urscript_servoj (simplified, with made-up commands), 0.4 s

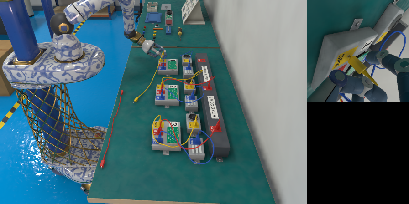R joints -27 62 23 108 63 -70 -28, 549 242 54, 82 -24 -52, 53 -6 85, 34, tips 0 29 102, 20 11 147, -20 11 147. Torso joints 588. Base. Camera 570 -1177 780, -5 79 -61, 100 5 -2
servoj([-0.4799, 1.0813, 0.3980, 1.8922, 1.0980, -1.2179, -0.4836])
rq_move(194)
set_thumb([0.000, 0.029, 0.102])
set_index([0.020, 0.011, 0.147])
set_middle([-0.020, 0.011, 0.147])
set_torso([0.588])
set_base([0.000, 0.000, 0.0000])

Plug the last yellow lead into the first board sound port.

servoj([-0.4435, 1.0187, 0.4274, 1.9207, 1.1452, -1.1522, -0.5430])
set_thumb([0.000, 0.029, 0.103])
